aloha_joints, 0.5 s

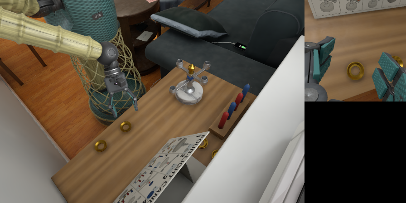R joints 125 34 38 126 59 61 119, 700 -188 149, 54 -20 -82, -35 -94 0, 76. Torso joints 579. Base. Camera 1131 -318 752, -51 32 -80, 62 78 -9
[2.190, 0.597, 0.666, 2.207, 1.030, 1.067, 2.083, 0.68, 0.579, 0.000, 0.000, 0.000]

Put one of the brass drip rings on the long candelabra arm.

[2.125, 0.643, 0.573, 2.217, 0.897, 1.307, 2.413, 0.72, 0.579, 0.000, 0.000, 0.000]
